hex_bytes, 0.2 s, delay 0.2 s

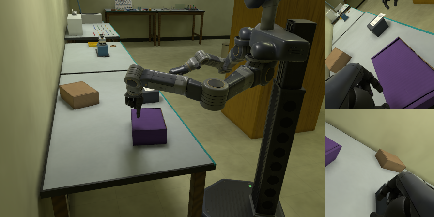R 63 545 1524, -29 95 -9, -95 -30 -3, 14, tips 15 27 124, 15 67 126, 6 44 75, -10 40 66, -21 39 59. L -97 526 1109, 0 100 0, 13 0 -99, 12, tips 15 -27 124, 16 -66 125, 6 -43 74, -10 -41 66, -21 -39 60. Base. Camera 677, 1 41 91, 100 -2 0

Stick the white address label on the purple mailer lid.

5D081E7E876080670CD9F800800800800800800800800800800800800800800800800800800800800800DDD800800800800800800800800800800800800800800800800800800
